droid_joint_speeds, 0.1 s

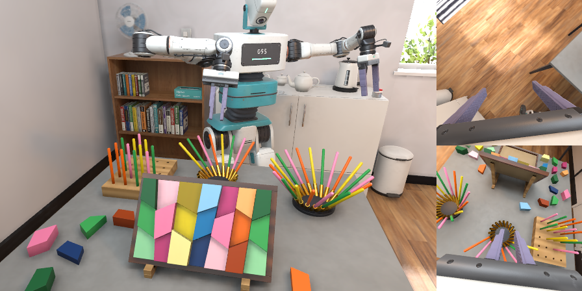R joints 121 70 -111 136 -105 94 -89, 404 -336 266, 38 -28 -88, -48 -88 7, 28. L joints 105 91 -85 118 -92 97 -133, 387 451 291, 24 9 -97, 34 -94 0, 128. Torso joints 377. Base. Camera 1362 -763 598, -84 38 -39, 41 91 1

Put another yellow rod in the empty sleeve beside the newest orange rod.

[0.01, 0.68, 0.06, -0.23, 0.10, 0.18, -0.21, 0.78, 0.00, 0.00, 0.00, 0.00, 0.00, 0.00, 0.00, 0.00, 0.000, 0.000, 0.000, 0.00]
